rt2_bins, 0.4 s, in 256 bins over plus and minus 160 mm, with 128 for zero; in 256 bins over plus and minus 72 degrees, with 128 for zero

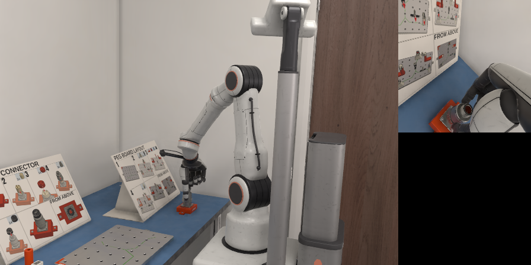R 426 -351 80, 0 0 -100, 25 -97 0, 25, tips 22 34 177, 21 99 178, 9 62 105, -14 57 94, -30 55 85. Base. Camera -217 1196 614, 36 -92 -15, -93 -36 3

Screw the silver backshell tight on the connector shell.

0 128 128 128 128 128 128 224 128 133 128 128 124 128 128 128 128 128 128 128 128 128 128 128 128 128
